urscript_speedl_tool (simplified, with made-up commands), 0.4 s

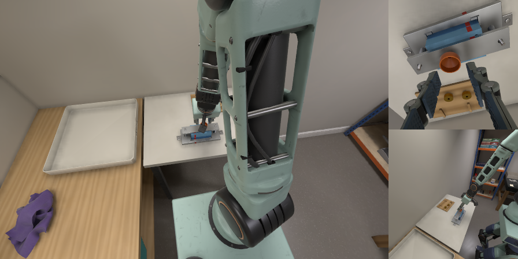R 41 593 452, 0 94 35, -100 3 -9, 44. Base. Camera 713, 0 83 56, 100 0 0

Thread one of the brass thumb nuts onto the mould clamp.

speedl(in_tool([-0.188, -0.008, 0.056, -0.16, 0.13, -1.79]), a=5)
rq_move(173)
set_base([0.000, 0.000, 0.000])
